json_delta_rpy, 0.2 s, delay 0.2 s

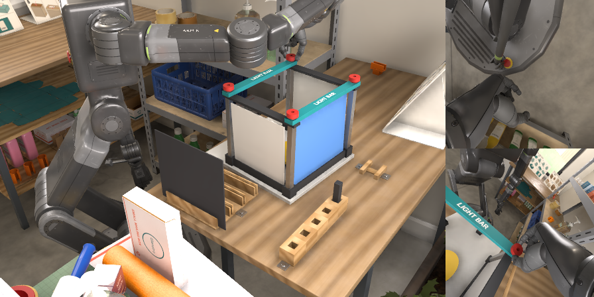R 525 -175 1070, 0 0 -100, -55 84 0, 11, tips 15 29 124, 16 67 125, 7 43 70, -9 40 62, -21 39 56. L 56 309 388, 14 72 -68, -8 69 72, 27, tips 15 -17 124, 15 -76 126, 7 -44 74, -10 -40 66, -21 -39 59. Base. Camera -69 -1364 1629, 24 79 -56, 95 -32 -5

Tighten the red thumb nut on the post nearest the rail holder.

{"right": {"position": {"x": 0.6, "y": -0.9, "z": 0.1}, "rotation": {"roll": -0.1, "pitch": -0.5, "yaw": -18.3}, "grip": 0.00, "middle": {"middle_x": 0.0, "middle_y": 0.0, "middle_z": -1.2}, "ring": {"ring_x": -0.9, "ring_y": -0.1, "ring_z": -1.0}, "little": {"little_x": -0.5, "little_y": 0.1, "little_z": -1.4}}}
